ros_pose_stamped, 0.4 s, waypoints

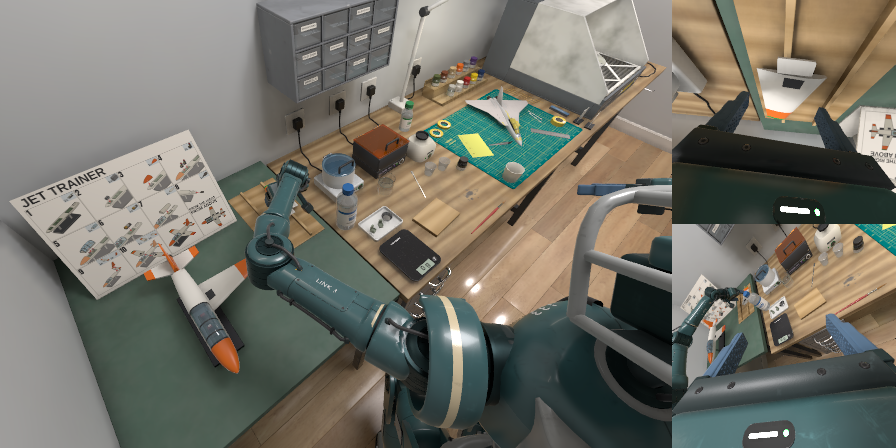R 429 -145 1109, 48 70 -53, 56 -71 -43, 110. L 568 585 840, 39 31 -87, -60 80 3, 92. Base. Camera -105 364 1582, 62 4 -78, 10 -99 2
right_pose: {position: {x: 0.4294, y: -0.1449, z: 1.1087}, orientation: {x: -0.854, y: -0.189, z: -0.357, w: 0.329}}
right_gripper: {position: 0.1100}
left_pose: {position: {x: 0.5678, y: 0.5850, z: 0.8401}, orientation: {x: -0.300, y: 0.918, z: 0.093, w: 0.240}}
left_gripper: {position: 0.0921}
base: {forward: 0.0000, left: 0.0000, turn_left: 0.000}

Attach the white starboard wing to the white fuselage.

right_pose: {position: {x: 0.4295, y: -0.1450, z: 1.1086}, orientation: {x: -0.854, y: -0.189, z: -0.357, w: 0.329}}
left_pose: {position: {x: 0.5832, y: 0.5971, z: 0.8059}, orientation: {x: -0.307, y: 0.916, z: 0.088, w: 0.245}}
